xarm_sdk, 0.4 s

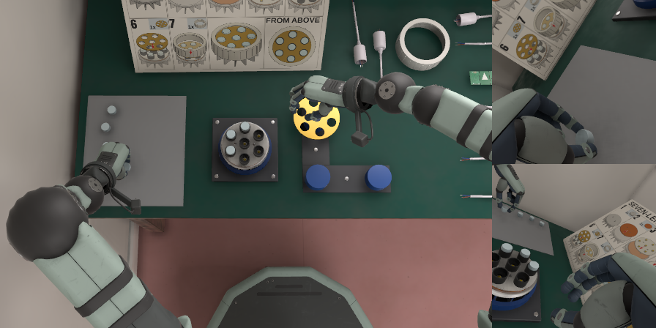R 534 21 131, -16 33 -93, 56 81 19, 17, tips 12 25 104, 20 55 105, 5 55 105, -9 34 55. L 448 386 36, -1 0 -100, -98 18 1, 6, tips 13 -26 105, 13 -54 106, 5 -37 58, -8 -34 52. Base. Camera 202 140 1106, 23 -1 -97, -1 -100 1
right.set_servo_cartesian([534.2, 20.6, 130.9, 168.5, -18.0, 149.0])
right.set_gripper_position(182)
right.move_thumb(12.4, 24.6, 104.4)
right.move_index(19.7, 54.5, 105.1)
right.move_middle(5.4, 54.5, 105.1)
right.move_ring(-8.8, 34.0, 55.1)
left.set_servo_cartesian([447.5, 386.0, 36.2, 179.5, -0.1, -100.6])
left.set_gripper_position(67)
left.move_thumb(12.7, -26.1, 104.8)
left.move_index(12.6, -53.6, 105.6)
left.move_middle(5.4, -36.6, 58.5)
left.move_ring(-8.2, -34.1, 51.7)
base.move(0.0, 0.0, 0.0)

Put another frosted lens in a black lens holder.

right.set_servo_cartesian([534.1, 19.9, 130.9, 168.5, -18.0, 149.1])
right.set_gripper_position(185)
right.move_thumb(12.5, 24.5, 104.4)
right.move_index(19.7, 54.6, 105.0)
right.move_middle(5.5, 54.5, 105.1)
right.move_ring(-8.8, 33.8, 54.9)
left.set_servo_cartesian([461.4, 306.1, 69.9, 179.5, -0.1, -107.9])
left.set_gripper_position(0)
left.move_thumb(12.8, -31.3, 103.7)
left.move_index(13.1, -48.6, 104.5)
left.move_middle(5.3, -36.5, 58.2)
left.move_ring(-8.2, -34.1, 51.2)
